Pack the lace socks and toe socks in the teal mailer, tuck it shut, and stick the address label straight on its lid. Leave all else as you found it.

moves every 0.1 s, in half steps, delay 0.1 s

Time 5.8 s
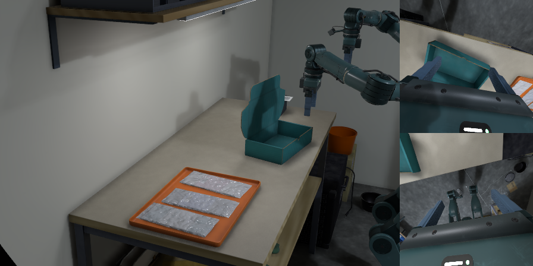C521 R660616756499600500538501592110e715574806 L605639675499600500463500407110e642600610

hold
B500501500
B500503499
B500506497
B501509495
B501512494
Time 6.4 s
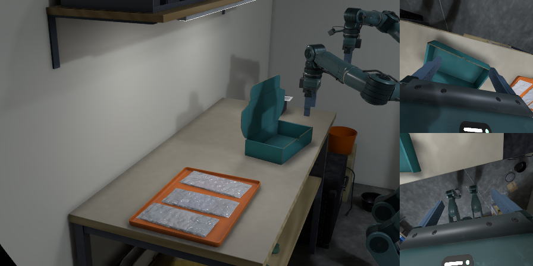C521 R660616755499600500538501592110e715574805 L605639674499600500463500407110e641600610

B501515493
B501517492
B501520490
B501522489
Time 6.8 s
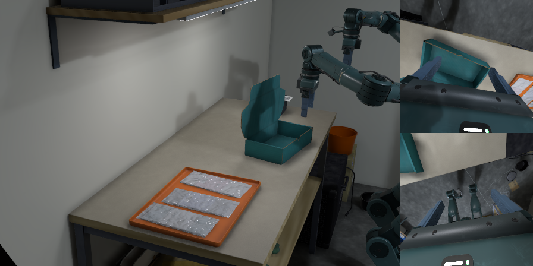C521 R659616751499600500540501591110e715574800 L602639672499600500461500408110e636600606

B501525488
B501527487
B502529485
B502531484
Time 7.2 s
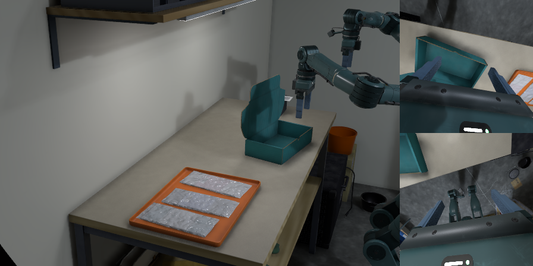C521 R656616745499600500544501590110e714574791 L597639667499600500457500410110e629600601

B502533484
B502534484
B502535483
B502537482
